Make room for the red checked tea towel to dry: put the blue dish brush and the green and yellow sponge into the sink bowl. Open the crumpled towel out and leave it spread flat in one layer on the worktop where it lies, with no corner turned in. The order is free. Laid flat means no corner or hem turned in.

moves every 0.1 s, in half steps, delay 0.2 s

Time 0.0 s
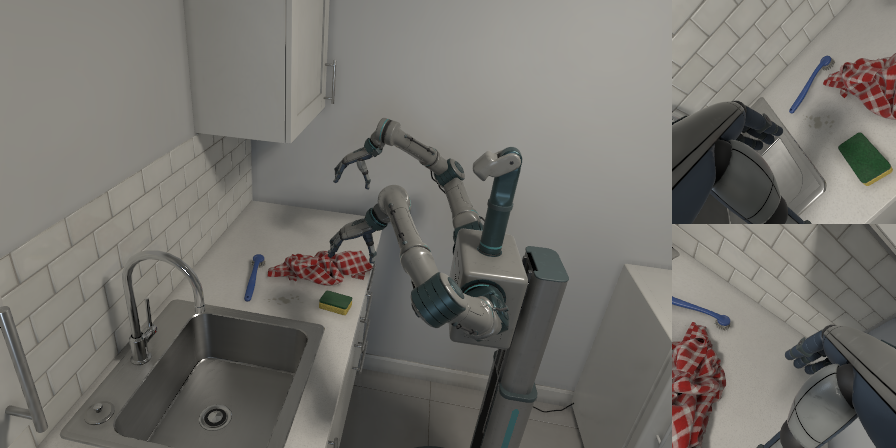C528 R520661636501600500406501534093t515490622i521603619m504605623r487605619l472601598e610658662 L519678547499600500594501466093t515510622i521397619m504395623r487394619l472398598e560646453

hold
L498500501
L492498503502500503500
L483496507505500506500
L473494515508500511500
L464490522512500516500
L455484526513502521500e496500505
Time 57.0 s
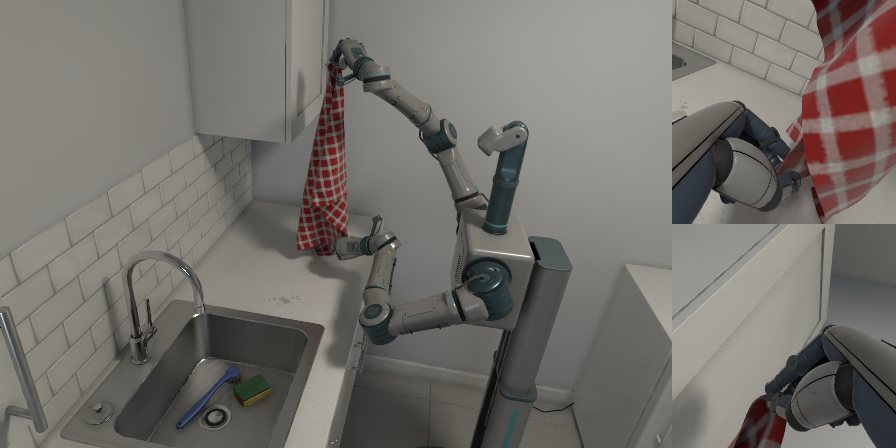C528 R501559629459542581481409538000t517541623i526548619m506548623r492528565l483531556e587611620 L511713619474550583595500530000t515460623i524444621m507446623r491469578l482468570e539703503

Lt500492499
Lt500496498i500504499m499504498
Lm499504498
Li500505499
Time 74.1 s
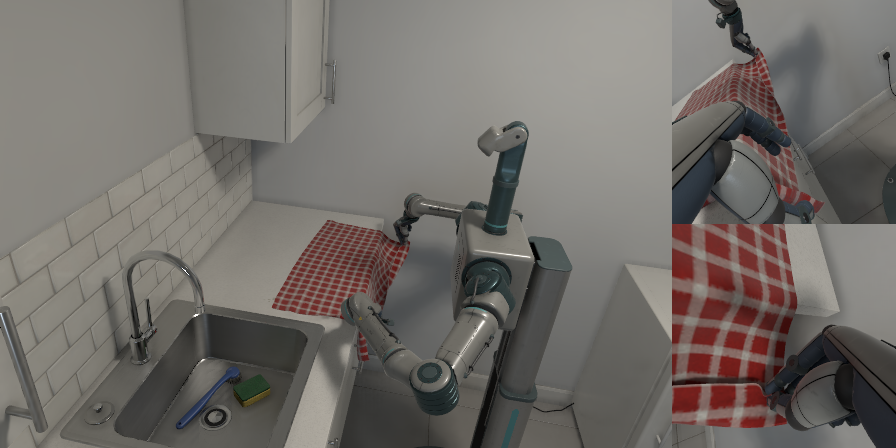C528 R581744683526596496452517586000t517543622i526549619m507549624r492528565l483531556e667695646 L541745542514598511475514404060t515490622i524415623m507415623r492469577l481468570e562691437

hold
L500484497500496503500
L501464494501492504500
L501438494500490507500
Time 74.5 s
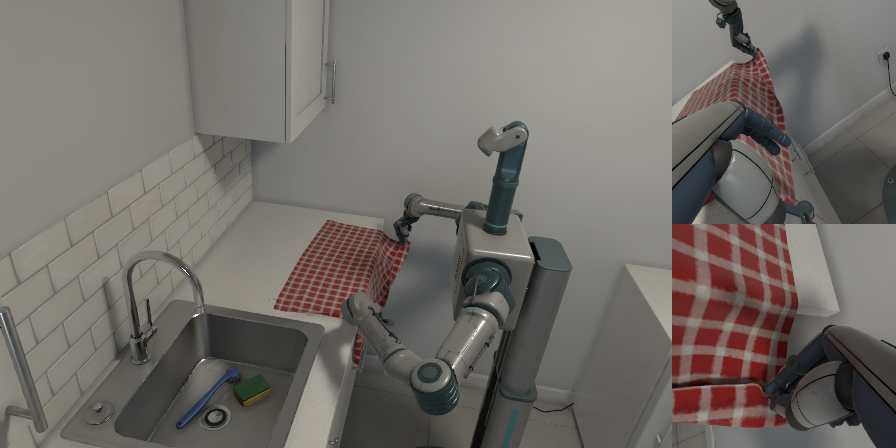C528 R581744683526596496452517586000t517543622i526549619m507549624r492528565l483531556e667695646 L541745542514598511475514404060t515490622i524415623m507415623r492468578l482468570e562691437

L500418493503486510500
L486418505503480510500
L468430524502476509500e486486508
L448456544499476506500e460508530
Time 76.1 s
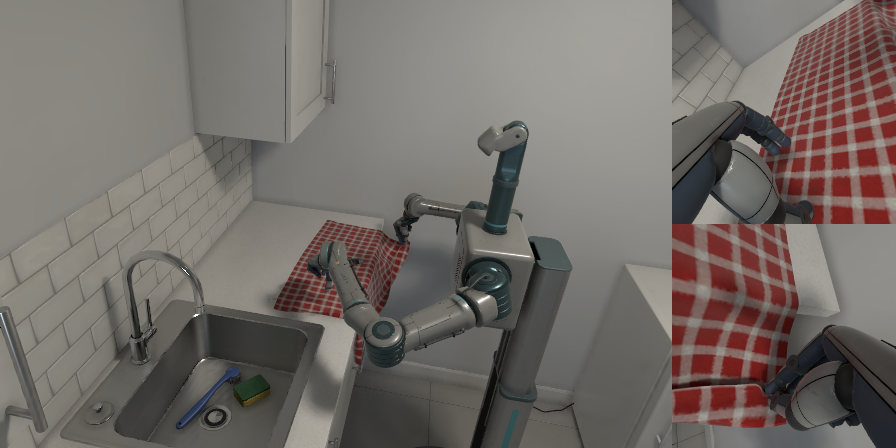C528 R581744683526596496452517586000t517543622i526549619m507549624r492528565l483531556e667695646 L498724579497599512532513406060t515490622i524415623m507415623r492468578l482468570e537688469

L486544511
L496536501
L500528500
L501520502
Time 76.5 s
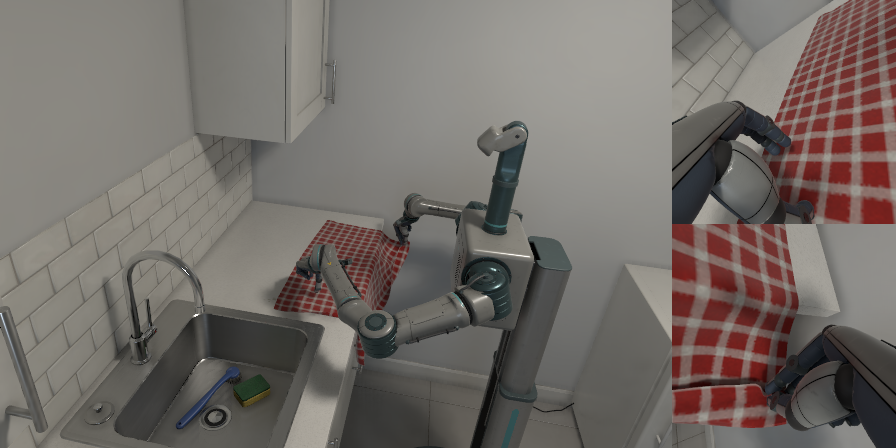C528 R581744683526596496452517586000t517543622i526549619m507549624r492528565l483531556e667695646 L491732586496599513540513409060t515490622i524415623m507415623r492468578l482468570e535692478

hold
hold
hold
hold
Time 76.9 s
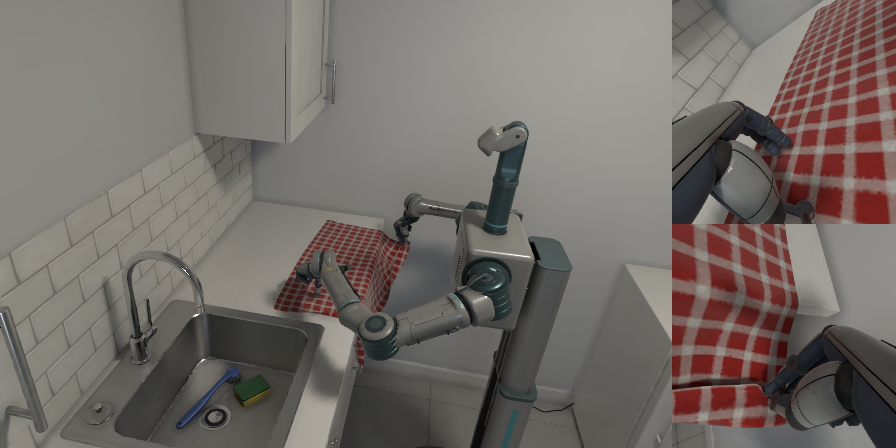C528 R581744683526596496452517586000t517543622i526549619m507549624r492528565l483531556e667695646 L491737586495599513540514409060t515490622i524415623m507415623r492468578l482468570e536693478

L500502500
L500504500
L500506500
L500506500
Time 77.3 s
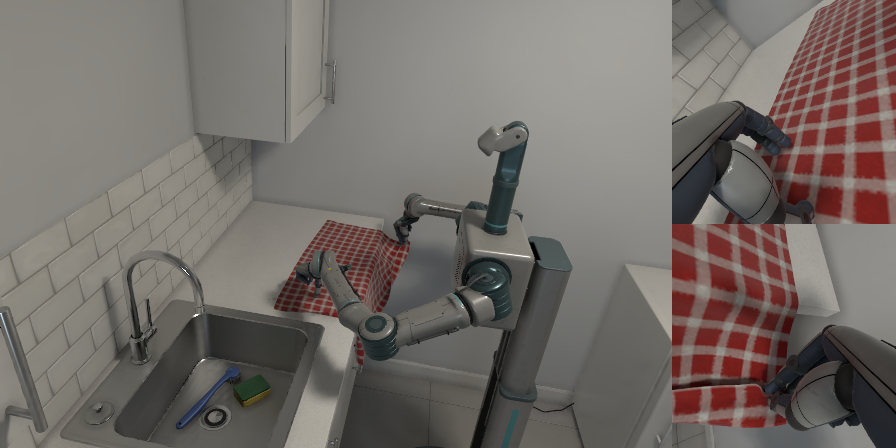C528 R581744683526596496452517586000t517543622i526549619m507549624r492528565l483531556e667695646 L491737586495599513540514409060t515490622i524415623m507415623r492468578l482468570e536693478

L500506500
hold
hold
hold
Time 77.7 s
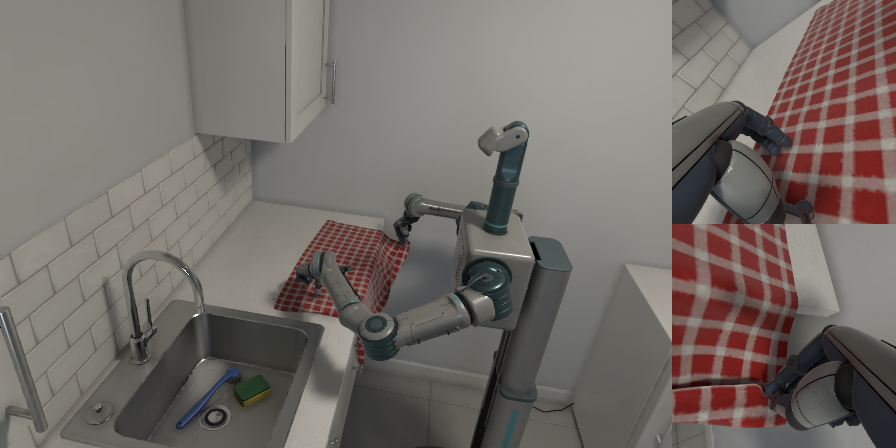C528 R582744683526597496452517586000t517543622i526549619m507549624r492528565l483531556e667695646 L491738586495599513540514409060t515490622i524415623m507415623r492468578l482468570e536693478

hold
hold
hold
hold
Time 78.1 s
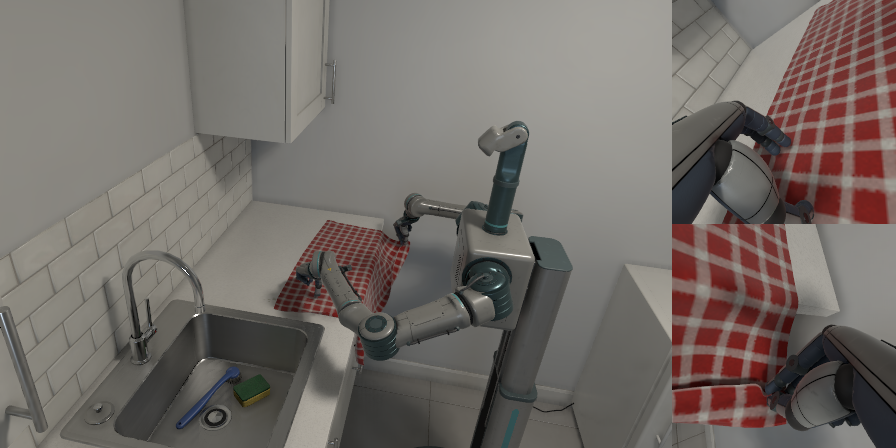C528 R582744683526597496452517586000t517543622i526549619m507549624r492528565l483531556e667695646 L491738586495599513540513409060t515490622i524415623m507415623r492468578l482468570e536693478

hold
hold
hold
hold
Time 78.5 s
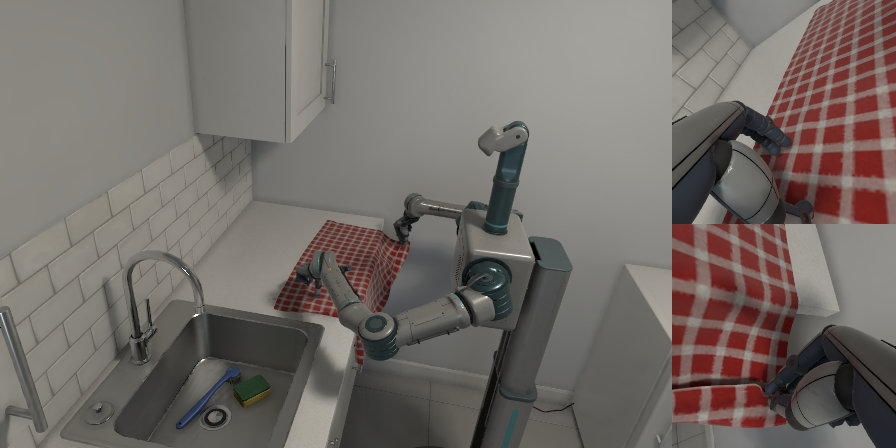C528 R582744683526597496452517586000t517543622i526549619m507549624r492528565l483531556e667695646 L491738586495599512540513409060t515490622i524415623m507415623r492468578l482468570e536693478

hold
hold
R498516504497500500500
R496532508497500502500
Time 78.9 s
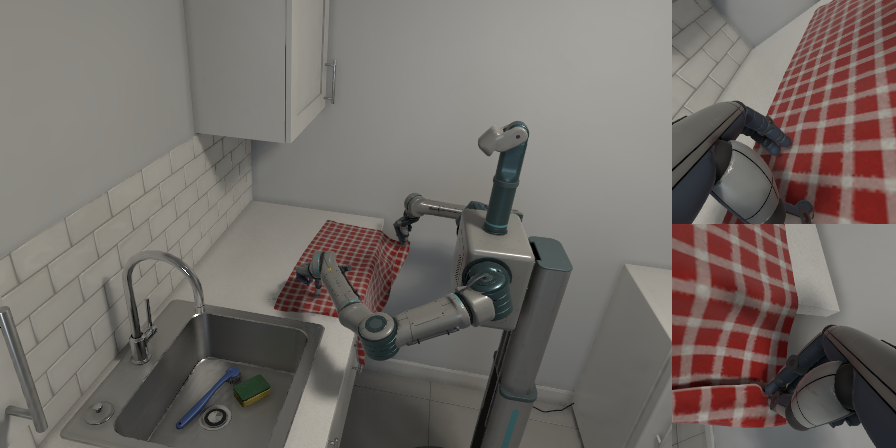C528 R582744683526597496452517586000t517543622i526549619m507549624r492528565l483531556e667695646 L491738586495599512540513409060t515490622i524415623m507415623r492468578l482468570e536693478

R496536511497500502500
R497538510497500502500
R496538508498500504500e498510497
R496538508498500504500e498510497
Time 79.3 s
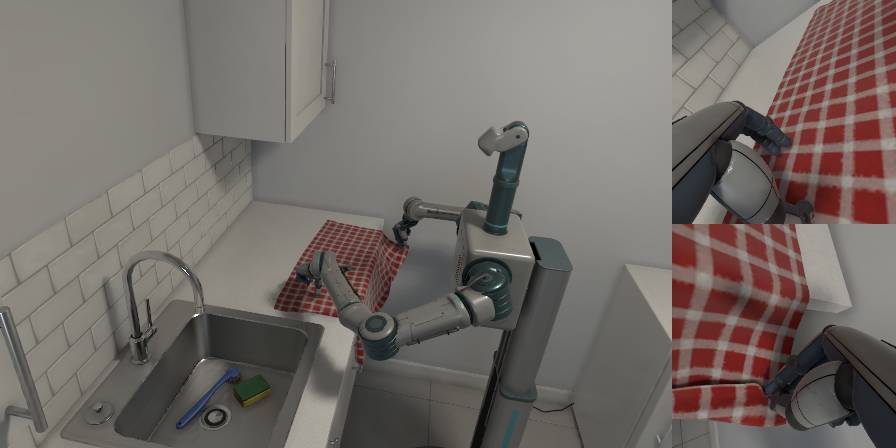C528 R581750685525597493452518586000t517543622i526549619m507549624r492528565l483531556e667695646 L491738586495599512540513409060t515490622i524415623m507415623r492468578l482468570e536693478

R496538511497500502500e497508500 Lt500501501
R496538511497498502500e496508501
R497538510498498504500
R497538510498500504500
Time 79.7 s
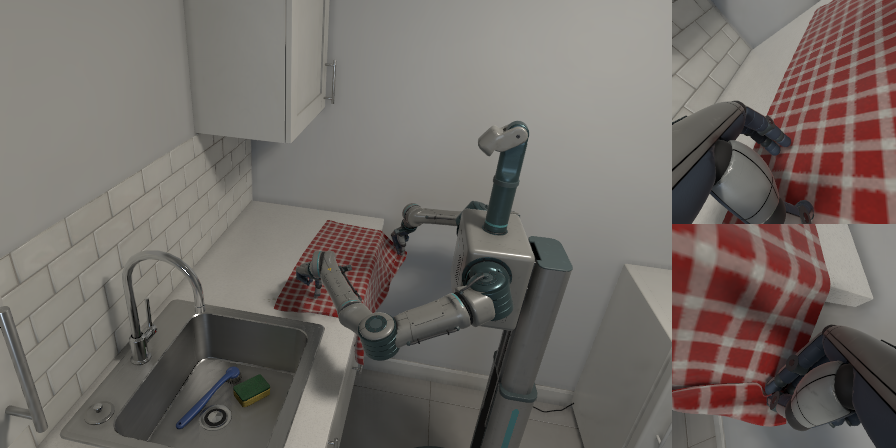C528 R580758686523597492451519585000t517543622i526549619m507549624r492528565l483531556e666697646 L491738586495599513540513409060t515490622i524415623m507415623r492468578l482468570e536693478

R496538508497500502500
R496536511497500502500 Lt500501500
R497536510497500502500
R498534507497500502500e494510499
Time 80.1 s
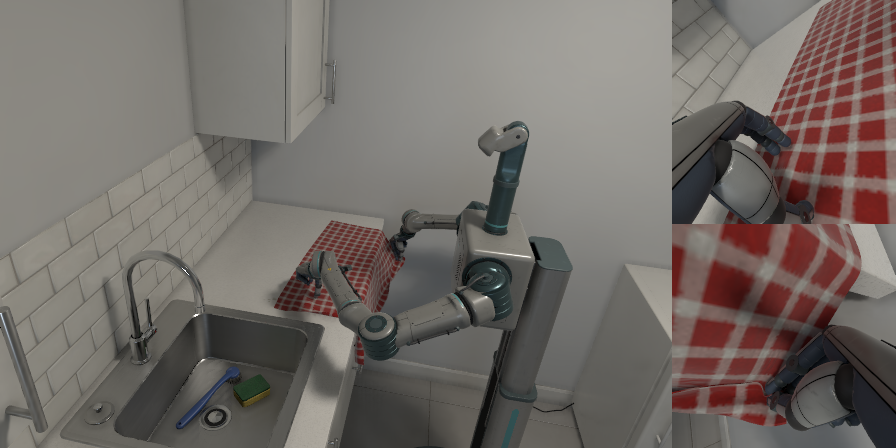C528 R580767689521597489450520584000t517543622i526549619m507549624r492528565l483531556e664698647 L491738586495599513540513409060t515490622i524415623m507415623r492468578l482468570e536693478

R496520505
Lt500501500
R500500500
hold
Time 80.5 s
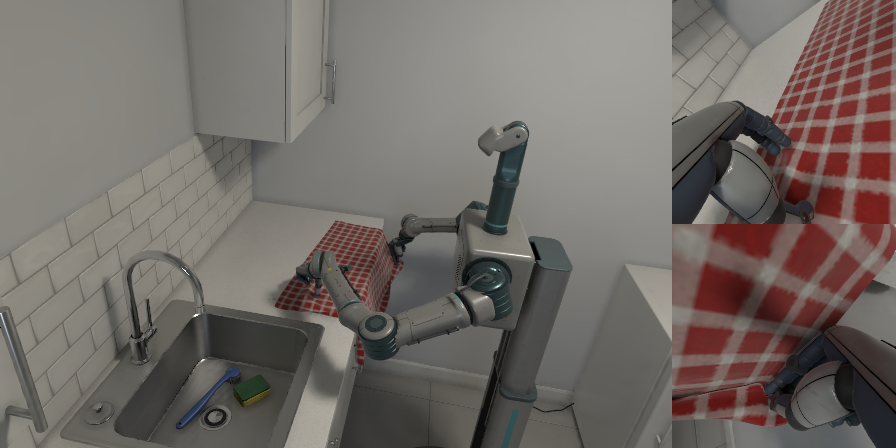C528 R579773690520597488450521584000t517543622i526549619m507549624r492528565l483531556e663700647 L491738586495599512540513409060t515490622i524415623m507415623r492468578l482468570e536693478

hold
hold
hold
hold
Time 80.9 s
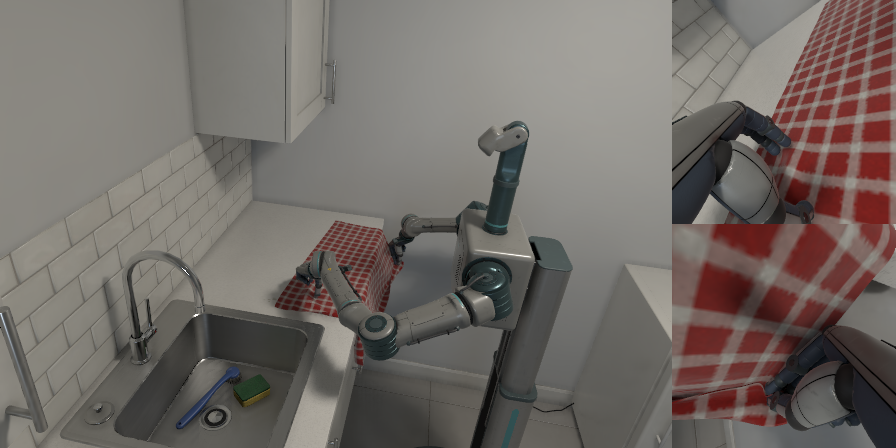C528 R579773690520597488450521584000t517543622i526549619m507549624r492528565l483531556e663700647 L491738586495599513540513409060t515490622i524415623m507415623r492468578l482468570e536693478

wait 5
Lt501501500
R500494500
R499478498501500502500
R499462496
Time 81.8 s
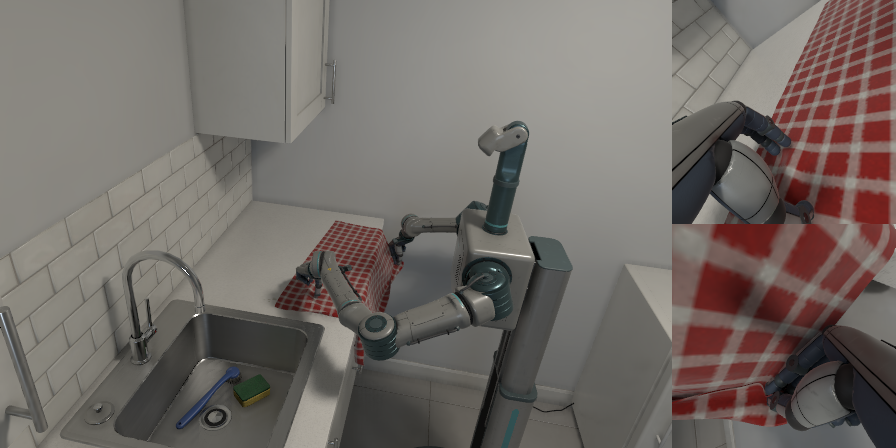C528 R579772690520597488450521584000t517543622i526549619m507549624r492528565l483531556e663700647 L491738586495599513540513409060t515490622i524415623m507415623r492468578l482468570e536693478

R498452494503500500500
R498448494503500500500e511498492 L500502500
R498448494 L500492507504500502500
R498450494501500502500 L501478514507500502500
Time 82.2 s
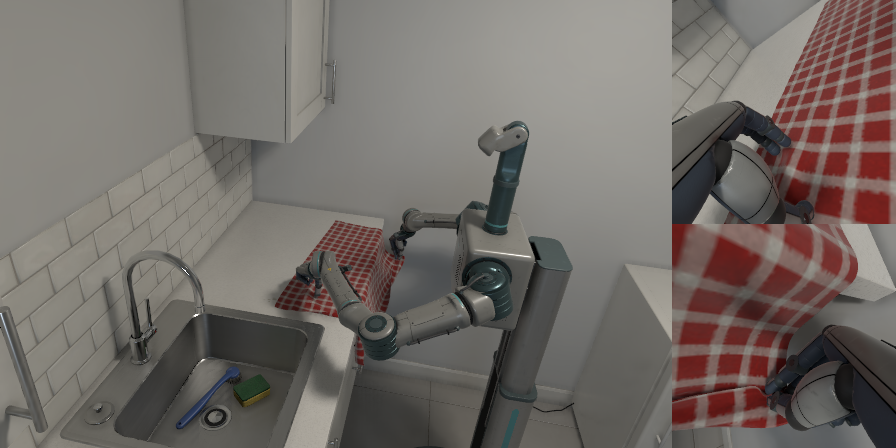C528 R579764689519598489450519584000t517543622i526549619m507549624r492528565l483531556e665698647 L491738586495599513540513409060t515490622i524415623m507415623r492468578l482468570e536693478

R499454496 L500470517507500502500t500499500
R501462494501500502500 L501474514505500504500
R500480497
R500494500 L501498502t499500500
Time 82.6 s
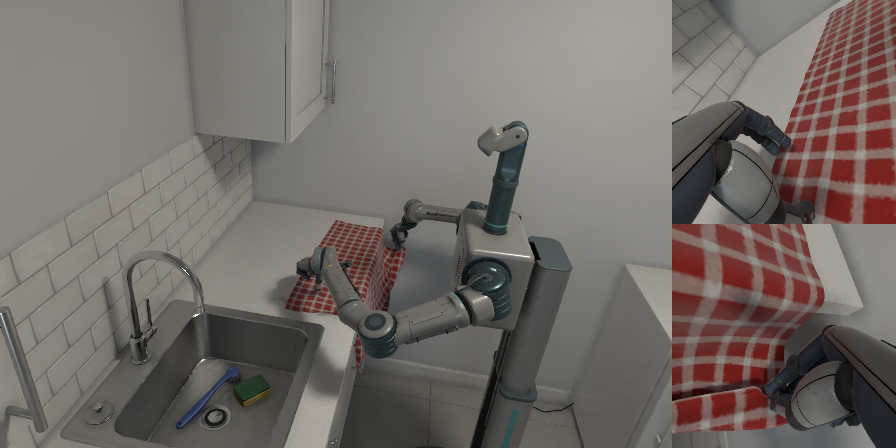C528 R578753688518598490450517585000t517543622i526549619m507549624r492528565l483531556e666697645 L491733589493598516539518410060t516490622i524415623m507415623r492468578l482468570e535692479

hold
hold
hold
Lt508496501i500494499m500498500
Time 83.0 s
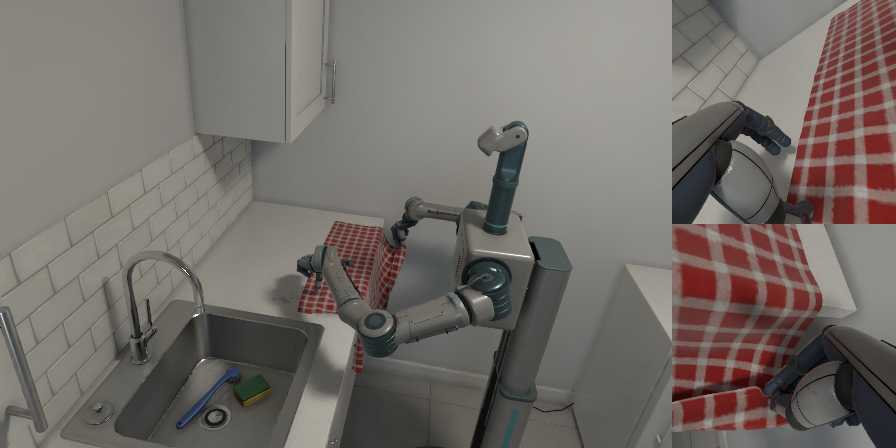C528 R579751688517598491450517585000t517543622i526549619m507549624r492528565l483531556e667697645 L491733589493598517539519410060t515490622i524415623m507415623r492468578l482468570e535692479

Lt534479499i501477494m500488500r499496511l500499502
Lt552455486i502460484m499469497r495469535l495488520
Lt546435468i502457476m498451486r492421533l485456532
Lt513428455i501470479m498450476r493407510l478427516
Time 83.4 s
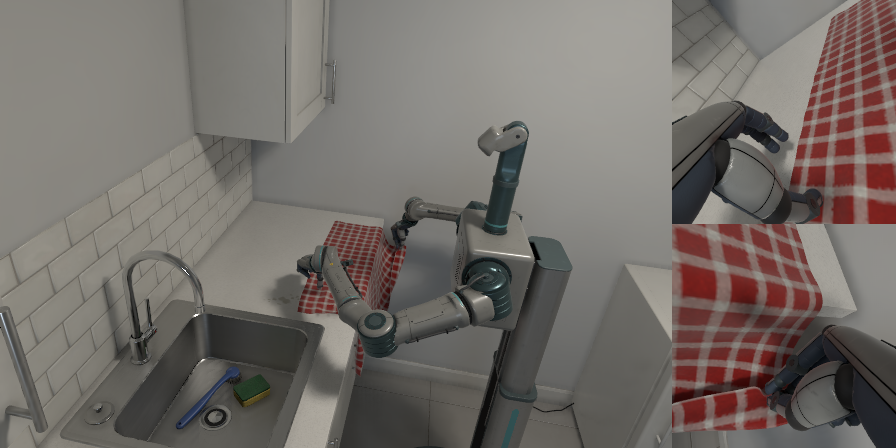C528 R579751688517598491450517585000t517543622i526549619m507549624r492528565l483531556e667696645 L491733589493598517539519410060t536480623i525401620m507408623r491466585l482467572e535692479

Lt488445463m499467478r496422482l483427492
Lt483470478i500495495
Lt489490494i501496496m500495494l499484488
Lt495498500r500495494l500494493
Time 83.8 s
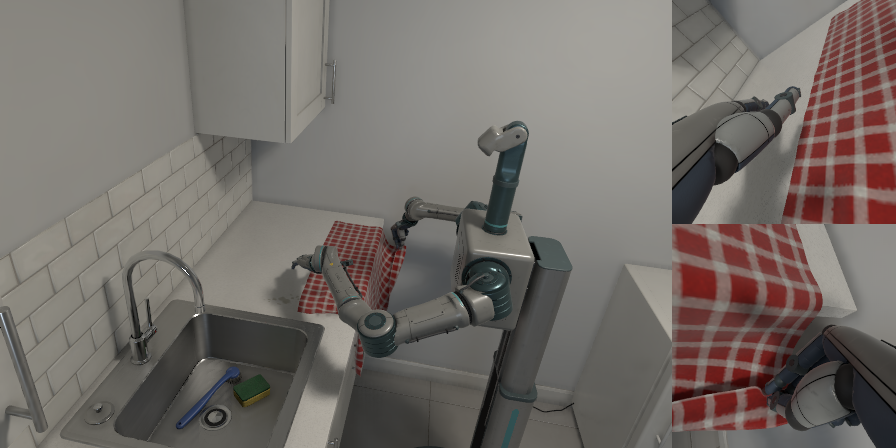C528 R579751688517598491449517585000t517543622i526549619m507549624r492528565l483531556e667696645 L491733589493598517539519410028t564402577i526364597m505354601r483368602l460391592e535692479

Li501497497
Li500498497
Lt500499500
hold
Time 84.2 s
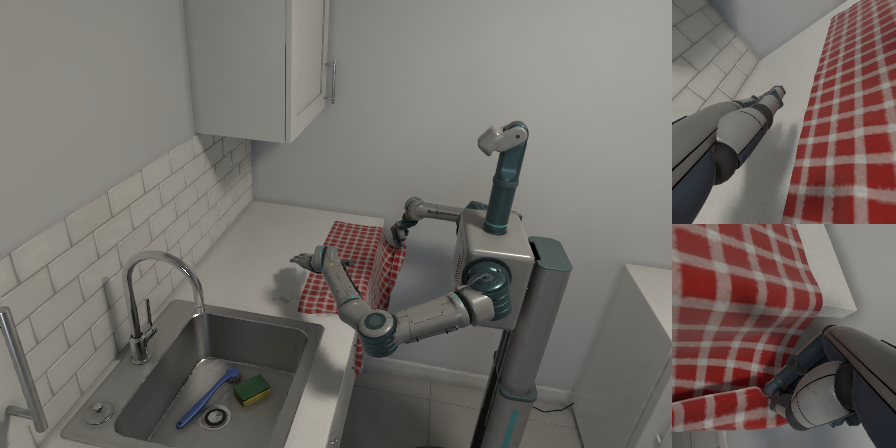C528 R579751688517598491449517585000t517543622i526549619m507549624r492528565l483531556e667696645 L491733589493598517539519410026t556397575i527360593m505351597r483359593l460380581e535692479

hold
Lt500500499
L504500505
L520506517502498499500e502512509
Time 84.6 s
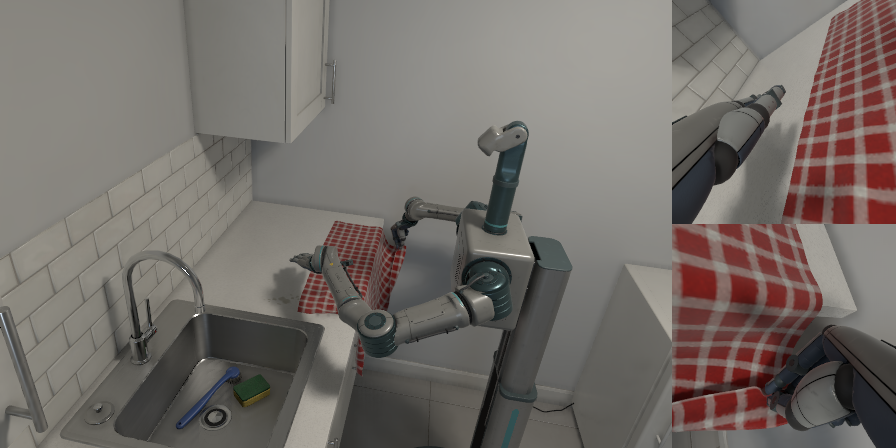C528 R579751688517598491449517585000t517543622i526549619m507549624r492528565l483531556e667696645 L491733589493598517539519410026t556396575i527359592m505351597r483359593l460380581e535692479

L540512535503496500500e503520518
L559518553504494502500e503520528
L573520565504494502500e504524539
L581522570504492502500t499500500e507532547
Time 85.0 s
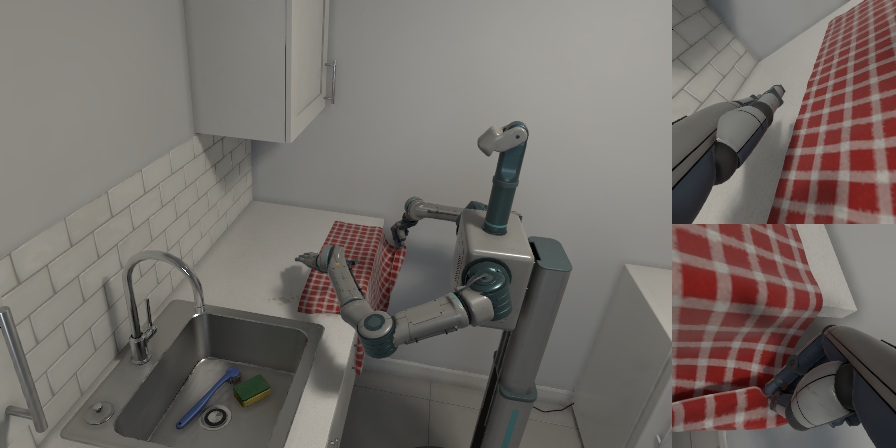C528 R578751687517598491450517585000t517543622i526549619m507549624r492528565l483531556e667697645 L497734595492598518541520411027t556396574i527359592m505351597r483359593l460380581e535694481

L582526571504492502500e510536554
L578530569504492502500e517540557
L569540561504494502500t500499500e522542553
L547550540504496502500t499499500
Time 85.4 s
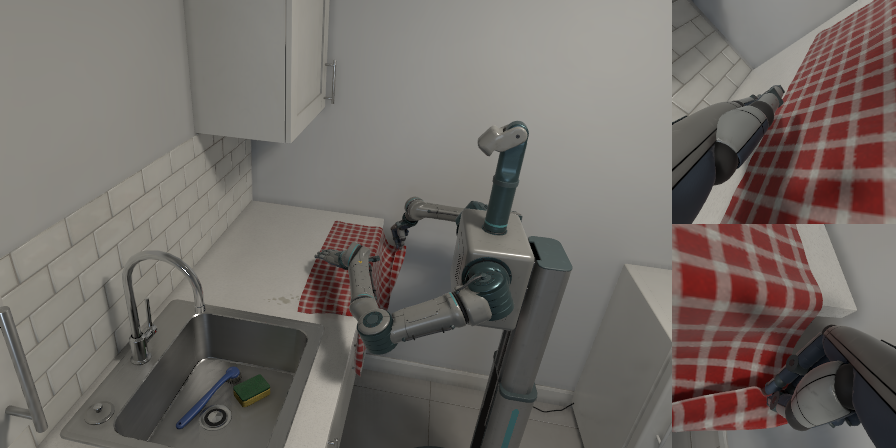C528 R579752688517598491450517585000t517543622i526549619m507549624r492528565l483531556e667696645 L512739609490597521545523414027t555396574i527359592m505351597r483359593l460380581e537701491

L523552521t500500501
L508544507
L501530502
L500516500
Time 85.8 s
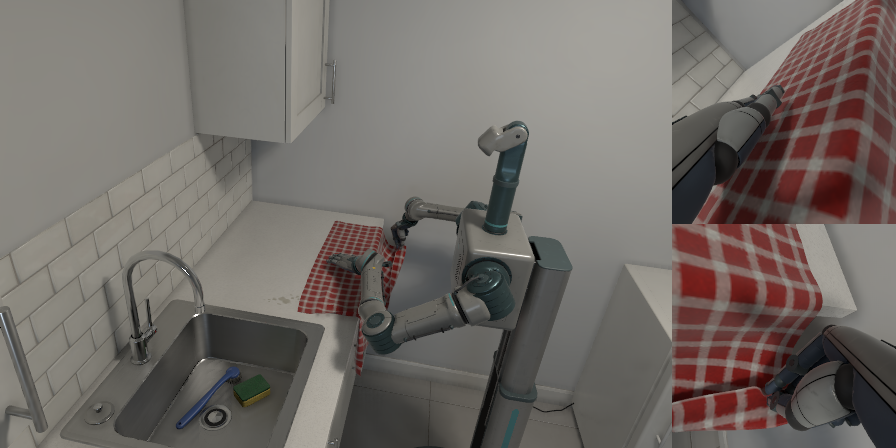C528 R579752688517598491449517585000t517543622i526549619m507549624r492528565l483531556e667696645 L522749618488597522548526416026t555396574i527359592m505351597r483359593l460380581e541708499

R500500500 L500504500
hold
hold
Lm499501501
L500502500
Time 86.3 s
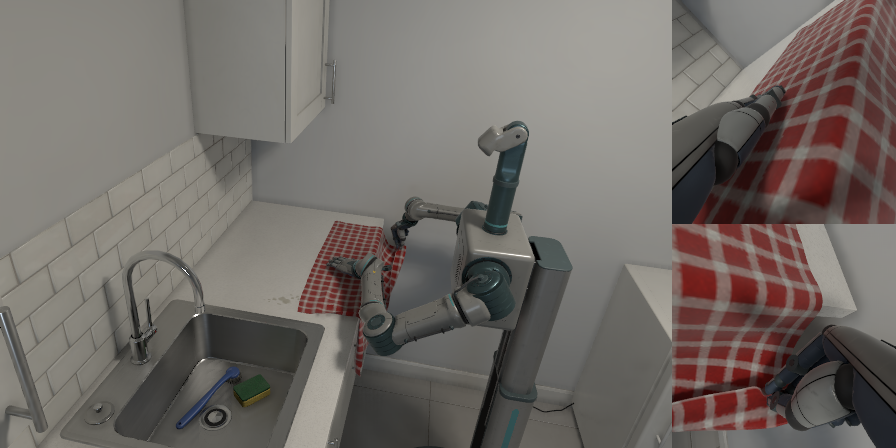C528 R579751687517598491450517585000t517543622i526549619m507549624r492528565l483531556e667696645 L523753619488597523548526416027t556396575i527359592m505350596r483359593l460380581e542710500

L500504500
L500506500
L499508498m500501502
Lm500502503
hold
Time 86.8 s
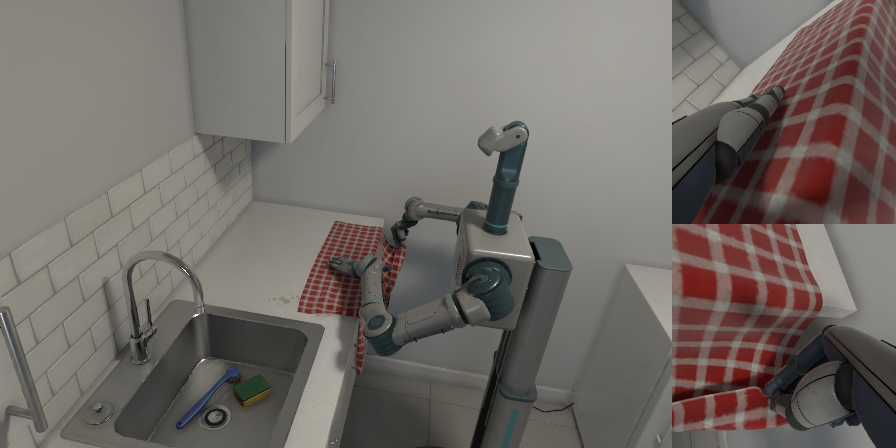C528 R579751687517598491449517585000t517543622i526549619m507549624r492528565l483531556e667696645 L523753619487596523548526416027t556396575i527359592m504349595r483358592l460380581e542710500

Lm500503504r499501501
Lm500504505
L494504502r499501502
L482504506499498498500
L470504510499496498500m499504505
L463504510m499505505
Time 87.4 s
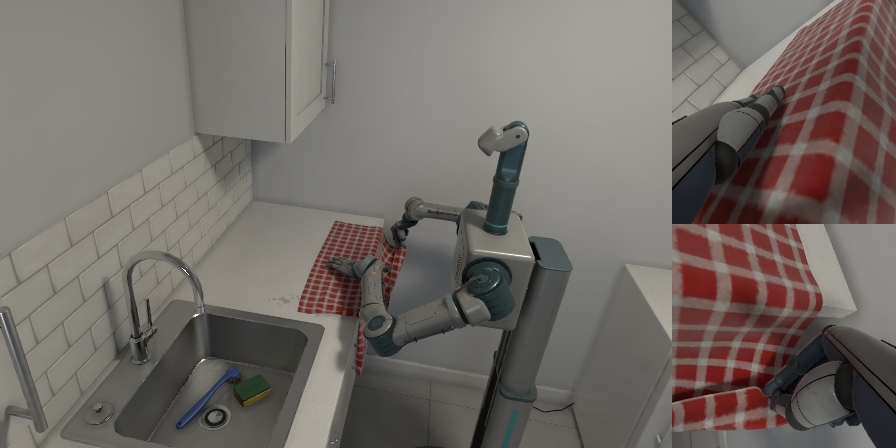C528 R579751687517598491449517585000t517543622i526549619m507549624r492528565l483531556e667696645 L522753619487596524547527416027t556396575i527359591m505349595r482358592l460380581e542710499

L460504510496496498500m498505505r499500500
L460504510m498505505
L463504510499496498500
L462506508499494498500m498505506
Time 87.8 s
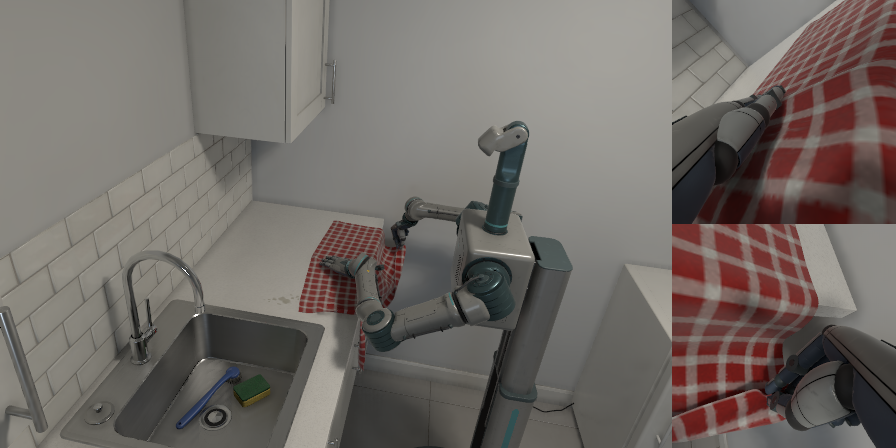C528 R579751687517598491449517585000t517543622i526549619m507549624r492528565l483531556e667696645 L515753621486596523549527417027t556396575i527359591m505349596r482358593l460380581e541708502

L460504510r501499499
L460504510496496498500
L460504510496496498500m497505506
L463506510499496498500
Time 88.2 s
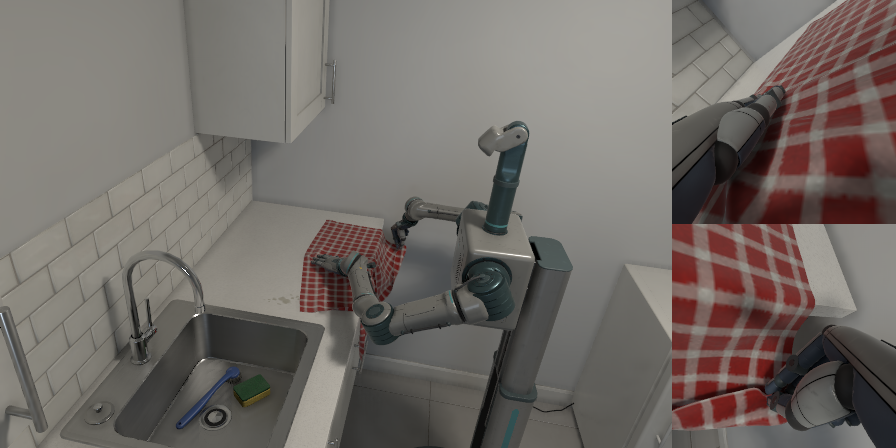C528 R579751687517598491449517585000t517543622i526549619m507549624r492528565l483531556e667696645 L508753623486596523551527419027t556396575i527359591m505350596r482358592l460380581e540705506

L469506508499496498500
L481504504
hold
Lm498505506
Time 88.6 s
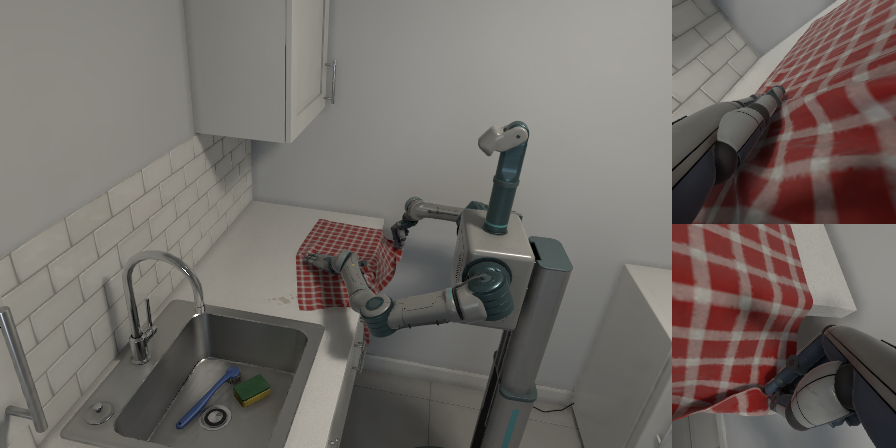C528 R579751687517598491449517585000t517543622i526549619m507549624r492528565l483531556e667696645 L500753625485596523553527420027t556396575i527359591m504350596r483357591l460380581e540703510

hold
hold
hold
hold
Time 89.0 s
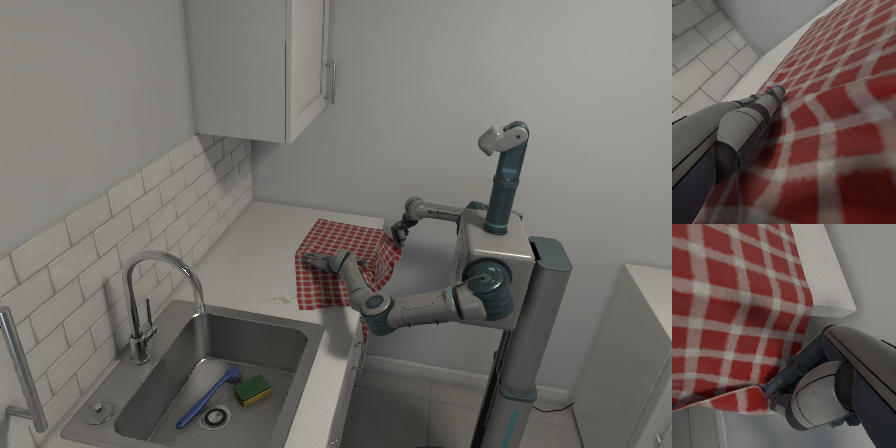C528 R579751687517598491449517585000t517543622i526549619m507549624r492528565l483531556e667696645 L499753625485596523553527420027t556396575i527359591m504350597r483357591l460380581e540702510

hold
hold
hold
hold
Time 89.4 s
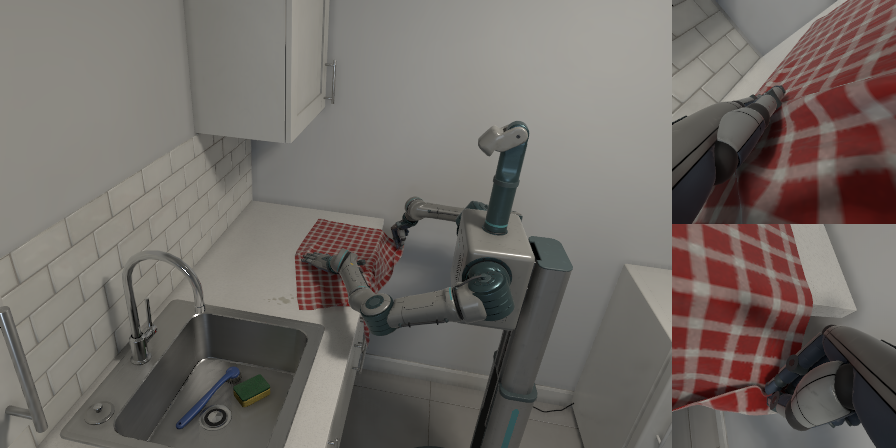C528 R579751687517598491449517585000t517543622i526549619m507549624r492528565l483531556e667696645 L499753625485596523553527420027t556396575i527359591m504350597r483357591l460380581e540702510

Lm499505505
hold
hold
hold
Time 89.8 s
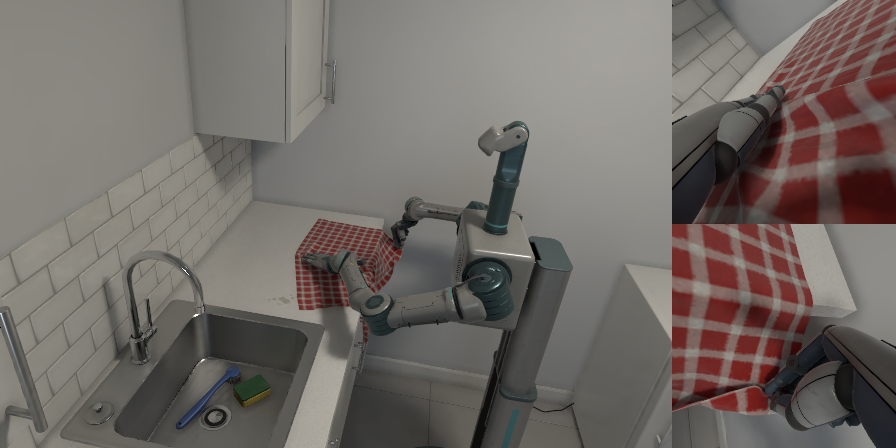C528 R579751687517598491449517585000t517543622i526549619m507549624r492528565l483531556e667696645 L499753625485596523553527420027t556396575i527359591m504350597r483357591l460380581e540702510

hold
hold
hold
hold
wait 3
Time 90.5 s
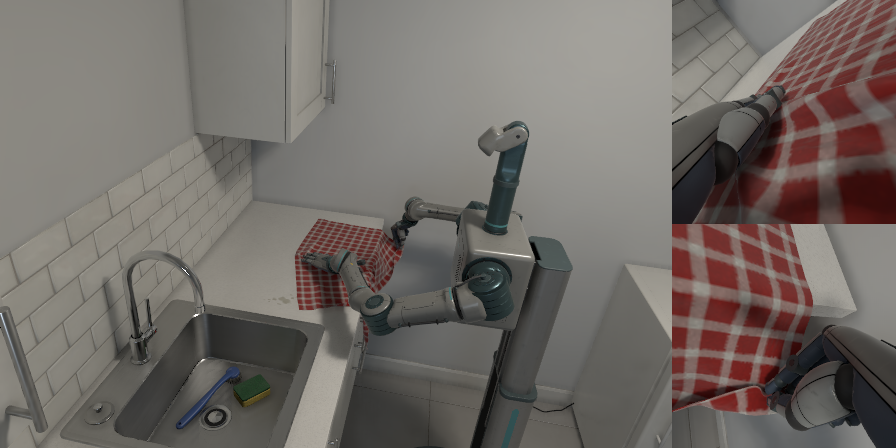C528 R579751687517598491449517585000t517543622i526549619m507549624r492528565l483531556e667696645 L499753625485596523553527420027t556396575i527359591m504350597r483357591l460380581e540702510

Rt502526485i494490495m498487491r500501499l500500502
Rt499506495i498504501m500506500r500500503l500500506
Rt498480501i500525504m501527501r500502510l500501511
Rt498469501i500531503m501531501r500501508l499501512
Rt497464501i499527501m500530498
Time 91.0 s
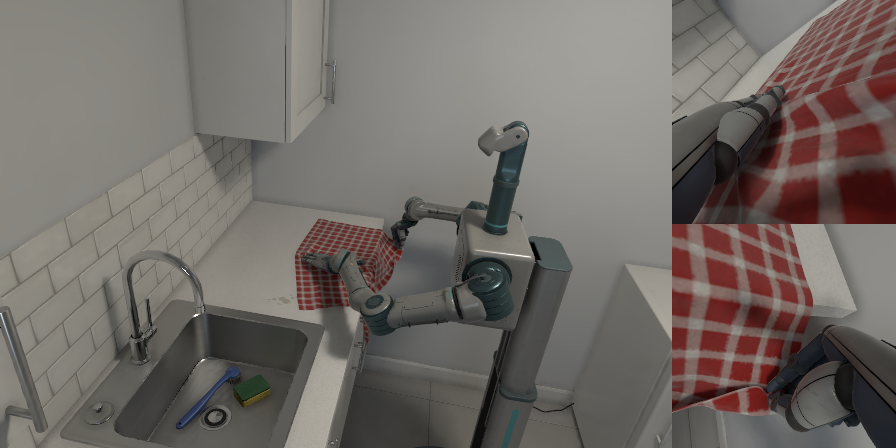C528 R579751687517598491449517585000t518543621i525554621m506551623r492529567l483531559e667696645 L499753625485596523553527420027t556396575i527359591m504350597r483357591l460380581e540702510

Rt499478500i498515500m499515498r499501503l500501505
Rt500492499r499501503
Rt500500499
Rr500501502
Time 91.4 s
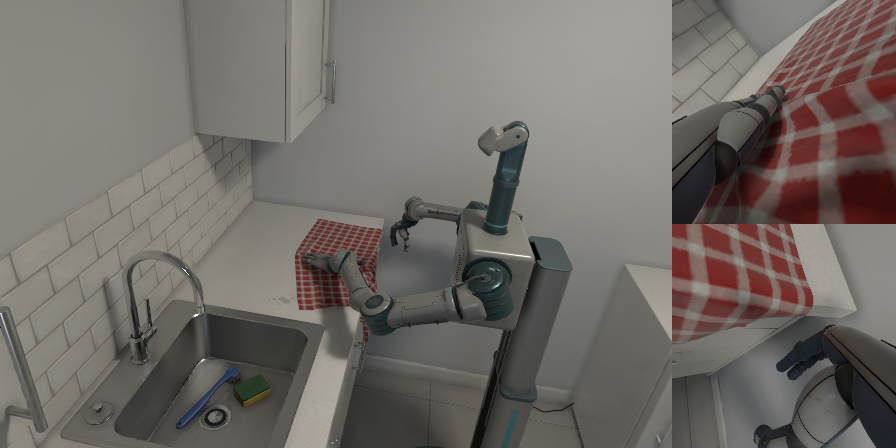C528 R579751687517598491449517585061t515509623i524584623m506585623r492530576l482532569e667696645 L499753625485596523553527420027t556396575i527359591m504350597r483357591l460380581e540702510

hold
hold
Rl500500501 Lm499505506
R500490500500498500500
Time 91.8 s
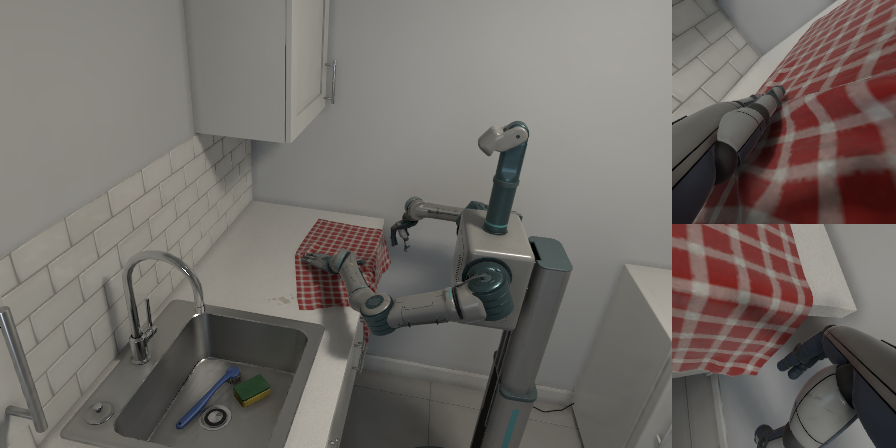C528 R579751687517598491449517585060t515510622i523585623m506585623r491531578l482532570e667696645 L499753625485596523553527420027t556396575i527359591m504350597r483357591l460380581e540702510

R502470499501496502500e506506491
R503448500504492505500
R504428499503488508500
R498418497506486511500
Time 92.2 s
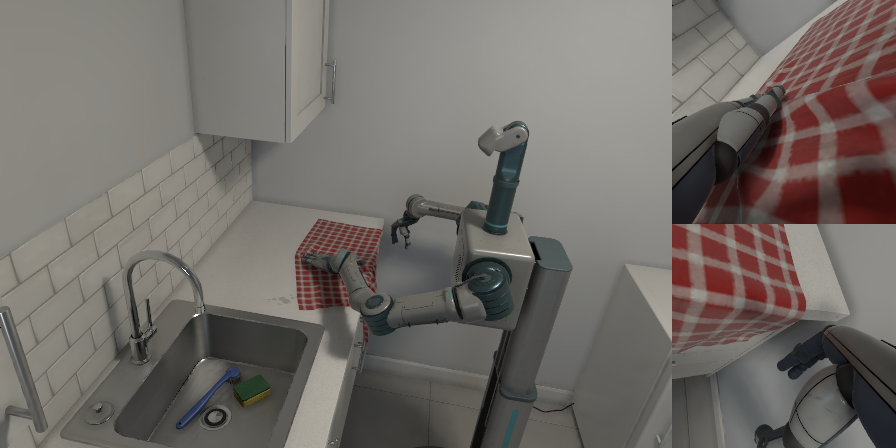C528 R579747687516598492447516584060t515510622i523585623m506585623r491532579l482532571e667697644 L499753625485596523553527420027t556396575i527359591m504350597r483357591l460380581e540702510

R482418496508482514500e504506492
R462436496511478514500e491514502
R441462494512476516500
R425482493511476519500
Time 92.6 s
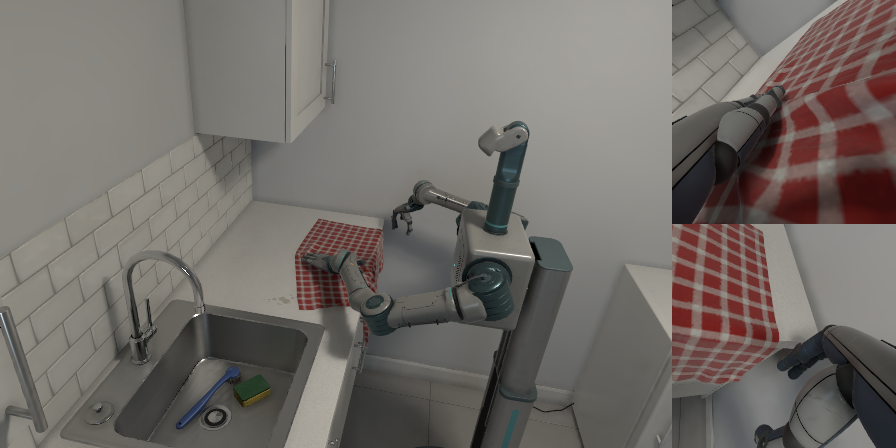C528 R576729687508600499436506577060t515510622i523585623m506585623r491532579l482532571e670697641 L499753625485596523553527420027t556396575i527359591m504350597r483357591l460380581e540702510

R421492494513476521500
R426498495511480519500
R440500497509484516500e478514511
R460500497506488511500
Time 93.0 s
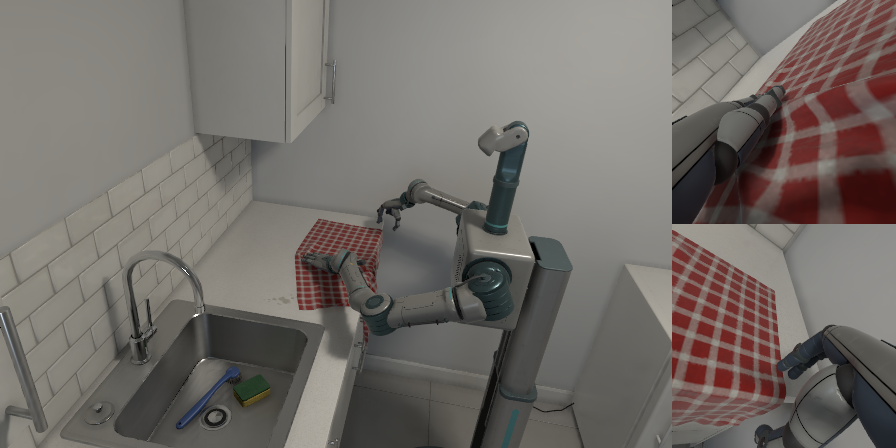C528 R560725685493599508424490564060t515510622i523585623m506585623r491532579l482532571e666699645 L499753625485596523553527420027t556396575i527359591m504350597r483357591l460380581e540702510

R482500499
hold
hold
R500502500
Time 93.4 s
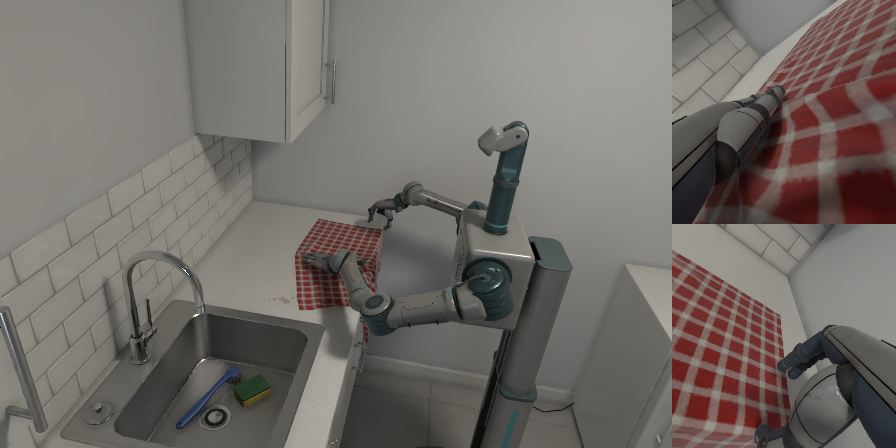C528 R553725685486598510420483558060t515510622i523585623m506585623r491532579l482532571e662701647 L499753625485596523553527420027t556396575i527359591m504350597r483357591l460380581e540702510

hold
Lm498505505
R498504501
hold
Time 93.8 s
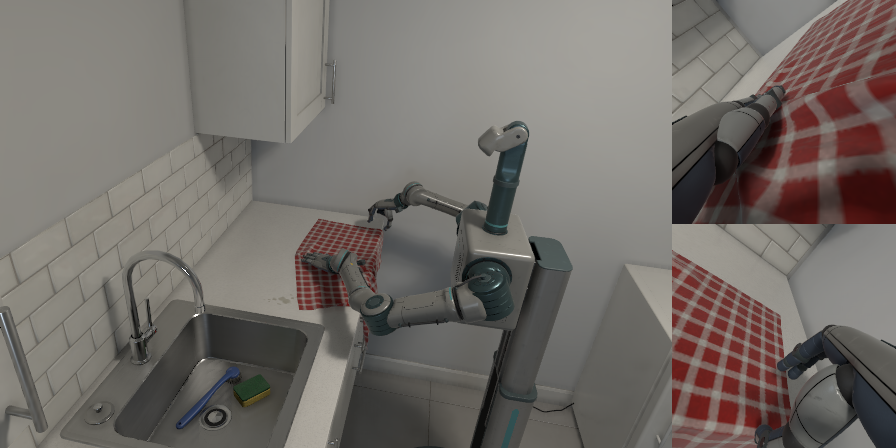C528 R553725685486598510420483558060t515510622i523585623m506585623r491532579l482532571e662701647 L499753625485596523553527420027t556396575i527359591m504350597r483357591l460380581e540702510

hold
hold
Ri501502499
Rt509505502i501507499m500502500
